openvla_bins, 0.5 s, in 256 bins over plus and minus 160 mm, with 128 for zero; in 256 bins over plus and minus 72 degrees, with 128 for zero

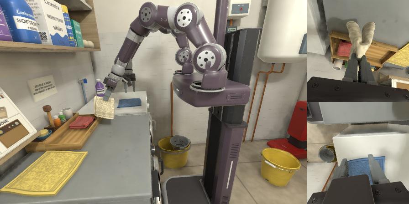R -172 -85 1007, 4 94 34, -98 10 -15, 48. L -272 -23 789, -46 86 25, 11 33 -94, 10. Base. Camera 416, -4 -94 -34

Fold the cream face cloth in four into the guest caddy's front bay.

128 128 128 128 128 128 130 38 136 129 128 130 136 15 128 128 128
